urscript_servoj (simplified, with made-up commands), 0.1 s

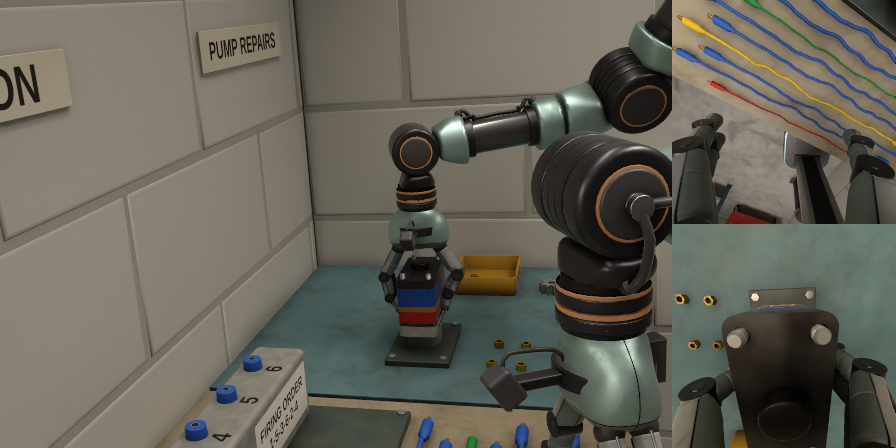R joints 15 25 67 24 -84 16, 483 -438 77, -1 0 -100, 90 -43 -1, 49, tips 0 -33 145, 12 33 147, -12 33 147. L joints 24 0 78 0 -101 90, 547 236 162, 0 0 -100, 0 -100 0, 126, tips 0 75 145, 12 -74 147, -12 -74 147. Torso joints 897. Base. Camera 789 687 521, -15 -95 -26, -98 18 -8
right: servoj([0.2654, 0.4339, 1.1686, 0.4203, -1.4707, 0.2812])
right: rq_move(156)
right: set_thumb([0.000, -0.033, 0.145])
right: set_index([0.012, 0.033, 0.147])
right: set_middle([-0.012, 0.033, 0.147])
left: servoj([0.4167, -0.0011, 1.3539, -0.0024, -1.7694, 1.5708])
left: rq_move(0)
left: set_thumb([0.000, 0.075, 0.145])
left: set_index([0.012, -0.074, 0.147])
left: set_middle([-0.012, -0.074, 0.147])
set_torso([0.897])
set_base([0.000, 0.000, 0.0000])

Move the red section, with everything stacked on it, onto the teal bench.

right: servoj([0.2501, 0.4625, 1.2623, 0.4459, -1.5419, 0.3103])
right: rq_move(186)
right: set_thumb([0.000, 0.006, 0.128])
right: set_index([0.012, 0.001, 0.136])
right: set_middle([-0.012, 0.000, 0.136])
left: servoj([0.4123, 0.0006, 1.3587, -0.0003, -1.7690, 1.5705])
set_base([0.000, 0.000, -0.0001])
